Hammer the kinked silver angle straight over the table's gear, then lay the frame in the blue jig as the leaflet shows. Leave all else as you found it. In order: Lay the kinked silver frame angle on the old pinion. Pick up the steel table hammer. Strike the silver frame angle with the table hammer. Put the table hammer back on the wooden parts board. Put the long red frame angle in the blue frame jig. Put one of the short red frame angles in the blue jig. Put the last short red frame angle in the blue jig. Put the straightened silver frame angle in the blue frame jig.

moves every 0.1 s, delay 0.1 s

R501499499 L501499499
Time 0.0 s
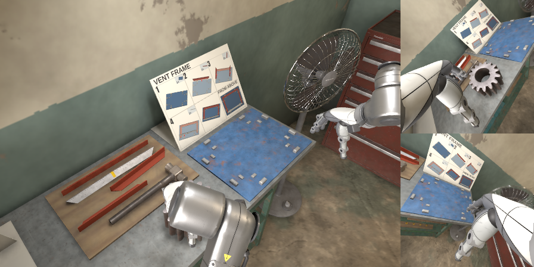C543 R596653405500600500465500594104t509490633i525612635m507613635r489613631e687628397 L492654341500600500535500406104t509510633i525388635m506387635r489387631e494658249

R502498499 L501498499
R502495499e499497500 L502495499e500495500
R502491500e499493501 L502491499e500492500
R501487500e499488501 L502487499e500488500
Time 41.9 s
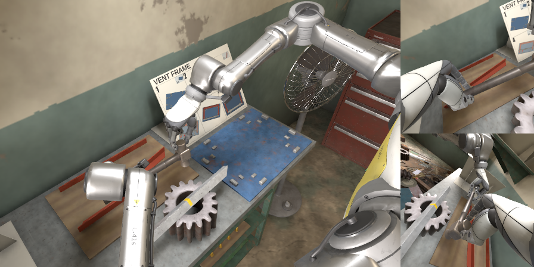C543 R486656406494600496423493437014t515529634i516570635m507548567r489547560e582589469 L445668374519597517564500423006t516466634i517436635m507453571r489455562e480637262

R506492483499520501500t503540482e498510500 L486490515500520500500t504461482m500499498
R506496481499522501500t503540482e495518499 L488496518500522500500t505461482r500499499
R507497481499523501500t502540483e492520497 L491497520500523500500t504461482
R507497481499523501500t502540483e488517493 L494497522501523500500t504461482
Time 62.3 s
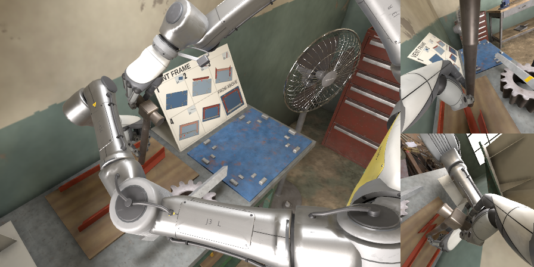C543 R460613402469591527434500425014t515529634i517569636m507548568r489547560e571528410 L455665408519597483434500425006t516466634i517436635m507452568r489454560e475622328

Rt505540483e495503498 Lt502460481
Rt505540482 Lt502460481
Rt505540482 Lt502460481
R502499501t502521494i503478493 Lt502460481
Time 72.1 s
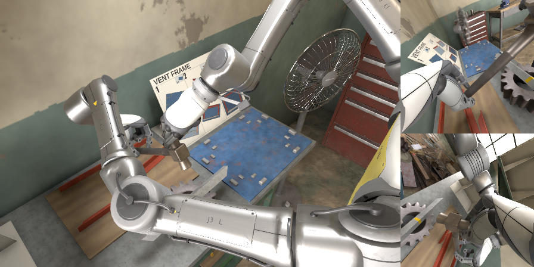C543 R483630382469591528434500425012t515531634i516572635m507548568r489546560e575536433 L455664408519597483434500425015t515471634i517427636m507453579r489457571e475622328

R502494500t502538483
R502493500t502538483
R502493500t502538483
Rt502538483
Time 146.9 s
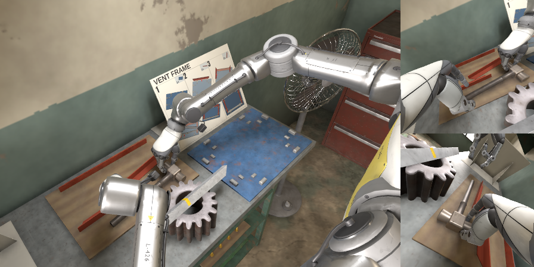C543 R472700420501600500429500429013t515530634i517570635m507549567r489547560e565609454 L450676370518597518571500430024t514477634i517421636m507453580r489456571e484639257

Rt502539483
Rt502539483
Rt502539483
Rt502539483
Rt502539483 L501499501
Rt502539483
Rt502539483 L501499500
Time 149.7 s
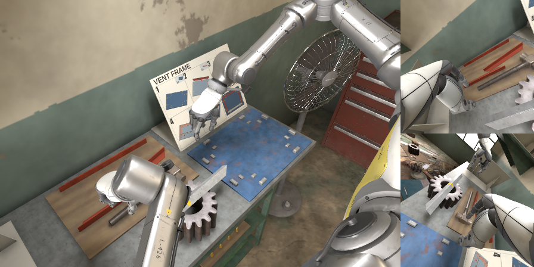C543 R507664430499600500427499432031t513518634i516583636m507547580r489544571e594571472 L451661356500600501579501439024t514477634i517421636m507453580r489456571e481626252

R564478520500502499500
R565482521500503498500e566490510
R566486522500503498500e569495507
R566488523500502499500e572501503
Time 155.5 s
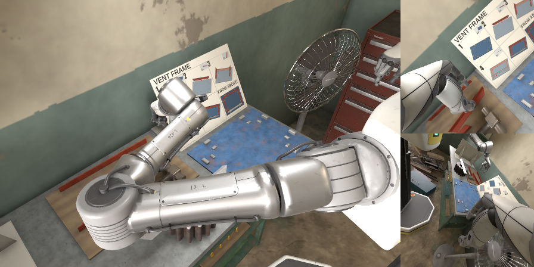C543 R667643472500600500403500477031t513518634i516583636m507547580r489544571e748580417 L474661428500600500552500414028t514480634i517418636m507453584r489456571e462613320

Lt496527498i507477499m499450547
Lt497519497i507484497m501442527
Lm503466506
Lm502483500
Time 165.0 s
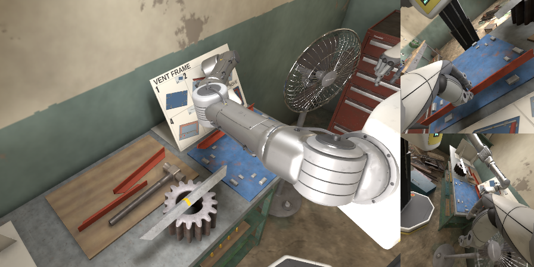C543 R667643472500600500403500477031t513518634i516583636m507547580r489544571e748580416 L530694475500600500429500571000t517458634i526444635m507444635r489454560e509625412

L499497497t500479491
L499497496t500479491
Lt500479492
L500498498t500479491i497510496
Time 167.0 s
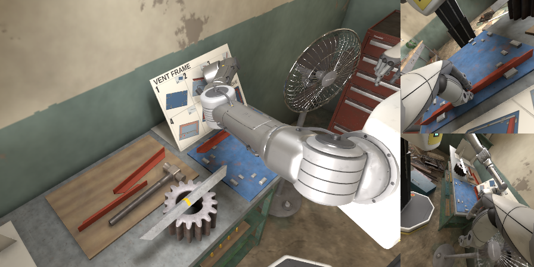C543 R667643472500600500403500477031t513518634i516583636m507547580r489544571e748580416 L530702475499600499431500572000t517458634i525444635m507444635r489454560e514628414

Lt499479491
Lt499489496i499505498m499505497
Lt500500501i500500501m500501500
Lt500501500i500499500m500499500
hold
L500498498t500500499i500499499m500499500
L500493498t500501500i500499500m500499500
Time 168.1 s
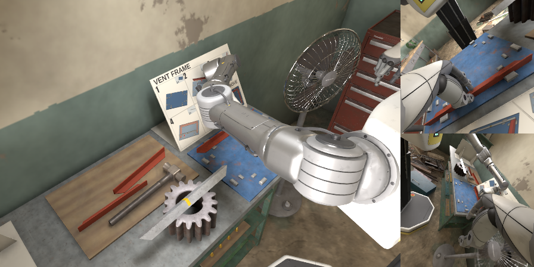C543 R667643472500600500403500477031t513518634i516583636m507547580r489544571e748580416 L529696475499600500431500572015t516466634i525435635m507435635r489455563e510625413

L500482498t499505500r500501505
L500491498r500501504
Lr500501503
hold
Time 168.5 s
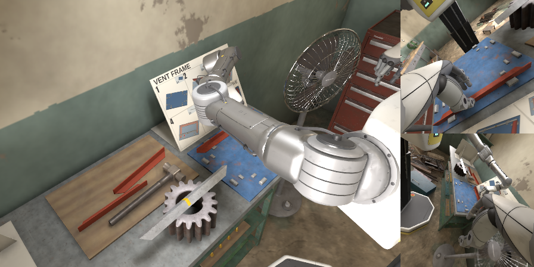C543 R667643472500600500403500477031t513518634i516583636m507547580r489544571e748580416 L530690475499600499431500572030t515473634i525427635m507427635r489456570e509623412

hold
L495494490501493500500t500499500e482496491
L489489482501486500500
L485486477500483499500
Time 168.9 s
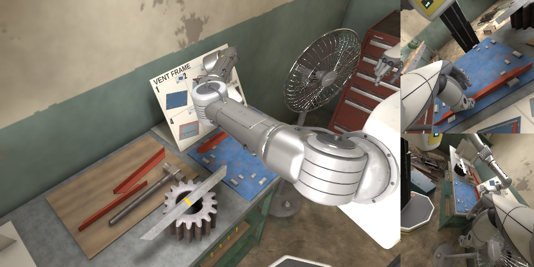C543 R667644472500600500403500477031t513518634i516583636m507547580r489544571e748580416 L529690474499600500429500570030t515473634i525427635m507427635r489457571e506623411

L485486476500481499500
L481485473500474499500
L474485467500468499500
L468487465500465498500e452494437
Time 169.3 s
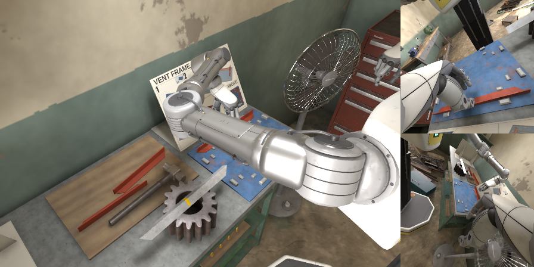C543 R667643472500600500403500477031t513518634i516583636m507547580r489544571e748580416 L523684465499600500411499546029t515472634i525427635m507427635r489457571e488622396

L465491466500464498500
L464494468500464499500
L464495469500464499500
L464495469500464499500
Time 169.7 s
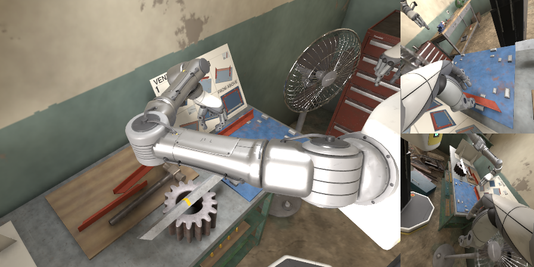C543 R667643472500600500403500477031t513518634i516583636m507547580r489544571e748581416 L507680450499600500400499490029t515472634i525427635m507427635r489457571e467618362

L464495469501464499500
L464496468501464499500e487484440
L464495468500464499500e491479442
L464495469500465500500
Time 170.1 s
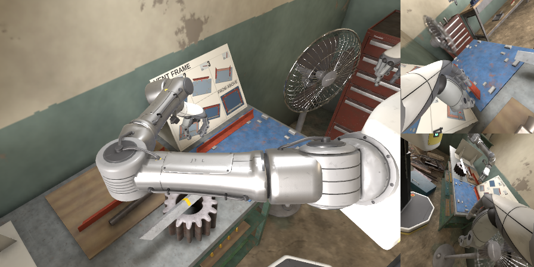C543 R667643472500600500403500477031t513518634i516583636m507547580r489544571e748580416 L494679439500600500415500447029t515472634i525427635m507427635r489457571e462614342

L465496469500465500500
L464497468500465500500
L462499467500465500500
L460501465501465500500
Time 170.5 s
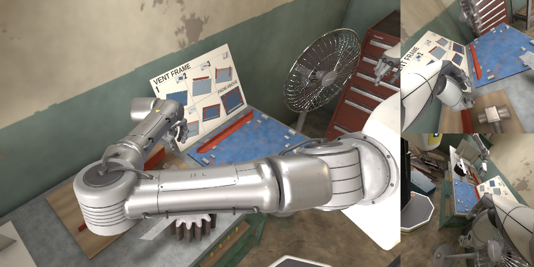C543 R667643472500600500403500477031t513518634i516583636m507547580r489544571e748580417 L479677426500600500453500412029t515472634i525427635m507427635r489457571e461605320

L458502462501464500500
L455504460500464500500
L453507458500465501500
L451509457500465501500
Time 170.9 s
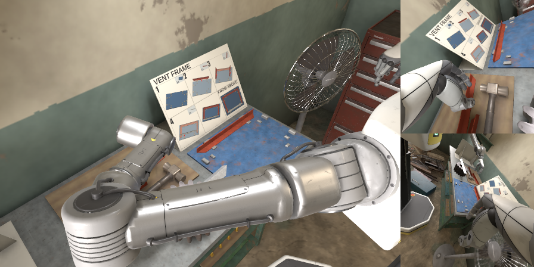C543 R667643472500600500403500477031t513518634i516583636m507547580r489544571e748580417 L461678410501600500503500400029t515472634i525427635m507427635r489457571e465598302

L449510455500464501500
L449511455500465500500
L452513457500467500500
L466520470499476501500
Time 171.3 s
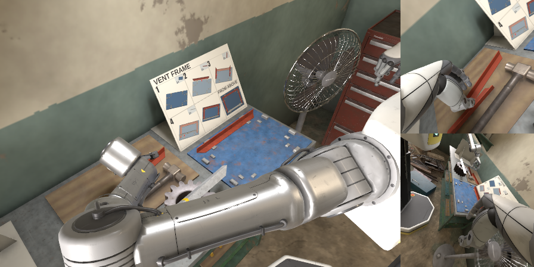C543 R667643472500600500403500477031t513518634i516583636m507547580r489544571e748580417 L438682390501600501556500417029t515472634i525427635m507427635r489457571e470594290

L481524484499487501500
L492518493499495501500
L498507497
hold
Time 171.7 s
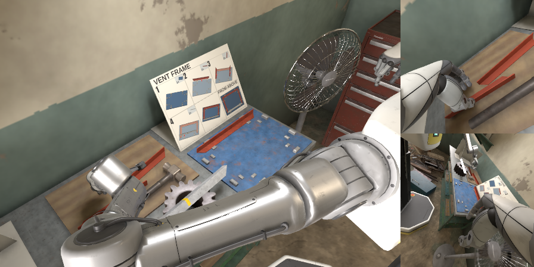C543 R667643472500600500403500477031t513518634i516583636m507547580r489544571e748580417 L430690384501600500570499428029t515472634i525427635m507427635r489457571e470598290

hold
hold
hold
L501500501
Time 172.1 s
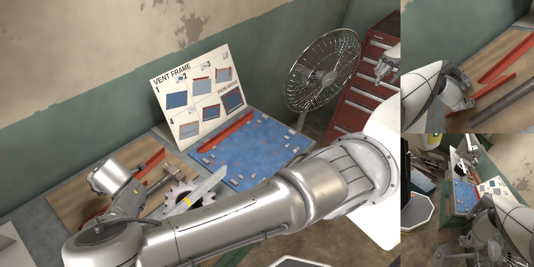C543 R667643472500600500403500477031t513518634i516583636m507547580r489544571e748580417 L430690384500600500570500428029t515472634i525427635m507427635r489457571e470598290

hold
hold
hold
L502507498t501496500i500503500m500503500e499504502
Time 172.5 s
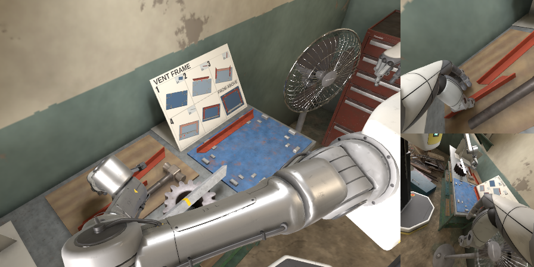C543 R667643472500600500403500477031t513518634i516583636m507547580r489544571e748580417 L430690384500600500570500428029t515472634i525427635m507427635r489457571e470599290

L502514498501499500500t501495500i500504500m500504500e499511501
L502519498t501495500i500504500m500504500e499516500
L501520498t501495500i500505500m500504500e498518502
L501517499t501496500i500504500m500504500e499516502
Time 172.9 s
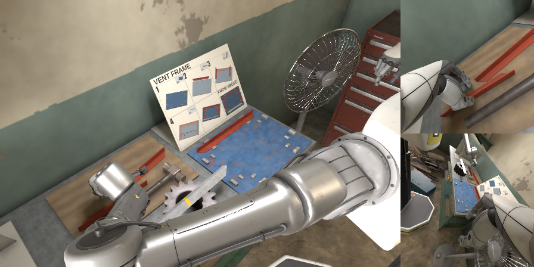C543 R667643472500600500403500477031t513518634i516583636m507547580r489544571e748580417 L431695384500600500570500429021t516467634i525430635m507431635r489457571e469602290

L501512499t501496500i500505500m500504500e500511501
Lt501496500i500505500m500504500
L501501499t501496500i500505500m500504500
Lt501496500i500505500m500505500
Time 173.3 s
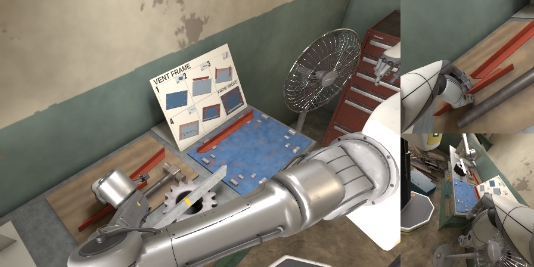C543 R667643472500600500403500477031t513518634i516583636m507547580r489544571e748580417 L431701384500600501570500429009t517461634i526437635m507436635r489457571e469607291

L500499500t501496500i500505500m500505500
Lt501496500i500505500m500505500
Lt500501500i500505500m500505500
Lt500495498i499502499m500501499
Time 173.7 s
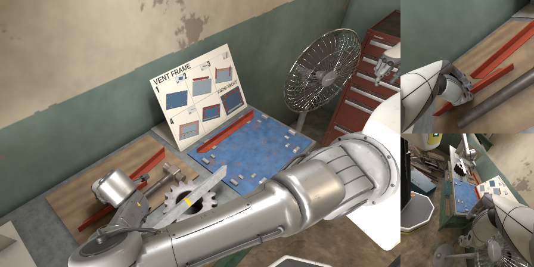C543 R667643472500600500403500477031t513518634i516583636m507547580r489544571e748580417 L431701384500600501570500429001t517459635i526442636m507441635r489457571e469607291

Lt502485495i498506497m499504497r500500498
Lt503477491i497509495m499507495r500500497
Lt502477490i498510495m499509495r500500497
Lt502478491i498511495r500500497
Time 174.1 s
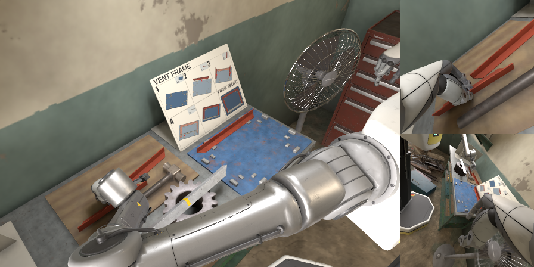C543 R667643472500600500403500477031t513518634i516583636m507547580r489544571e748580417 L431701384500600501570500429000t517457634i525443635m507442635r489457569e469607291

Lt502479491m499510495r500500497
Lt502479491r500500497
Lt502479491r500499497
L501498499t502479491r500499497
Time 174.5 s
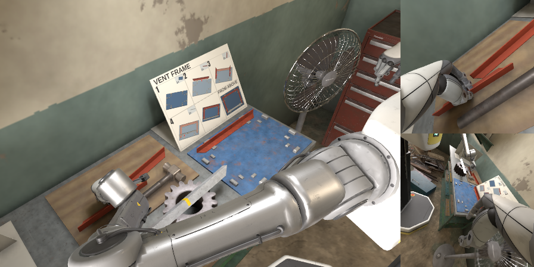C543 R667643472500600500403500477031t513518634i516583636m507547580r489544571e748580417 L431701384500600501570500429000t517456634i526443635m507442634r489457565e469607291

Lt502479491r500499497
Lt502479491
L501498499t502479491r500499498
Lt502479491r500498499
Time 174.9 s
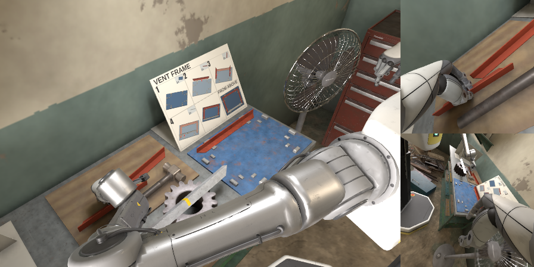C543 R667643472500600500403500477031t513518634i516583636m507547580r489544571e748580417 L431701384500600501570500429000t517456634i526443635m507442635r489455561e469607291

Lt502479491
L501493499t502479491
L501486499t502479491
L502480501t501479491
L504478503t501479491
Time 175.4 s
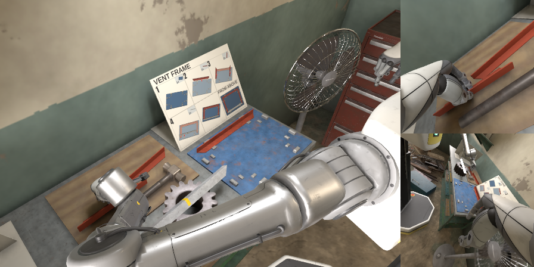C543 R667643472500600500403500477031t513518634i516583636m507547580r489544571e748580417 L431699383500600501570500429000t517456634i526443635m507442635r489453561e469605290

L509477510t501479491
L517478520t501479491
L527479531t501479491
L535480541t501479491
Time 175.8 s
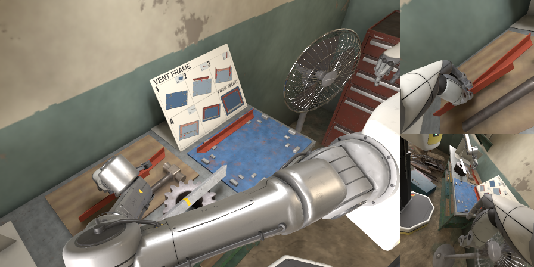C543 R667643472500600500403500477031t513518634i516583636m507547580r489544571e748580417 L436690390500600501570500429000t517456634i526443635m507442635r489453561e468602293

L543483546500501500500t501480491
L549487545500502500500t501480491e491528530
L553491541500504500500t501480491i497512495e492528534
L557495537500505500500t501480492e494530536
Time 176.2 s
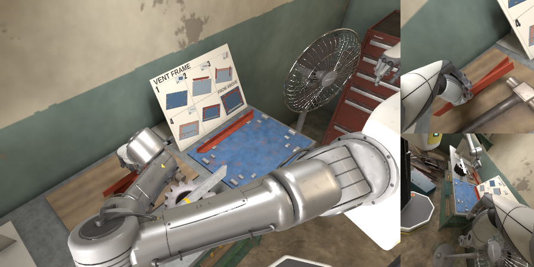C543 R667643472500600500403500477031t513518634i516583636m507547580r489544571e748580417 L451684406500600501570500428000t517456634i526443635m507442635r489453561e466610301

L559498534500506500500t501480492e496532537
L560499533500507500500t501479492e499534542
L559500531500509500500t501479491e501531542
L557501529500511500500t501479491e503527542
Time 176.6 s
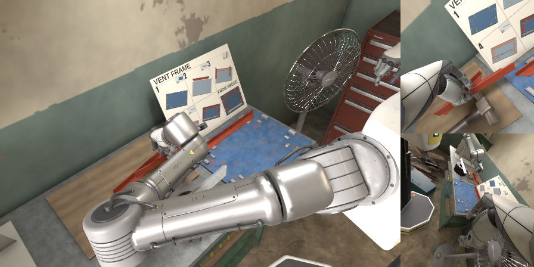C543 R667643472500600500403500477031t513518634i516583636m507547580r489544571e748580417 L478683423500600500562500422000t517456634i527443635m507442635r489453561e464626321

L555502527500515499500t501479491e505523539
L553502524500518499500t501479492e505518534
L550501520501522499500t501479491e505512529
L547503517501526500500t501479492e504507525
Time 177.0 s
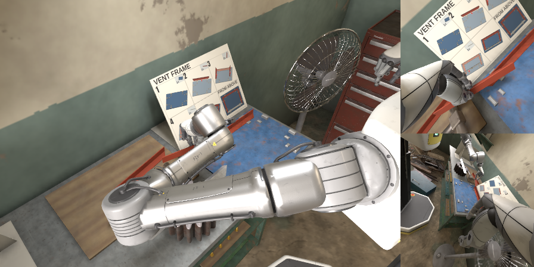C543 R667643472500600500403500477031t513518634i516583636m507547580r489544571e748580417 L501685435500600500543500410000t517456634i527443635m507442635r489453561e466635336

L544503514500529500500t501479491e503502522
L542504512500532499500t501479491e502497520
L540504511501534499500t501479491e501494519
L537504509501534499500t501479491i496512495e500490520
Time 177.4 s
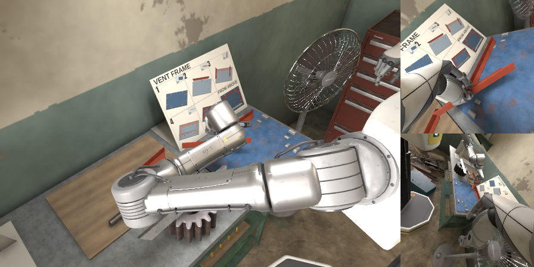C543 R667643472500600500403500477031t513518634i516583636m507547580r489544571e748580417 L520687441499600500501500400000t517456634i527443635m507442635r489453561e467634345

L529503500500533499500t501480492
L517503488500532498500t501480492
L500502471500529498500t501480492
L483502455500527498500t501480492
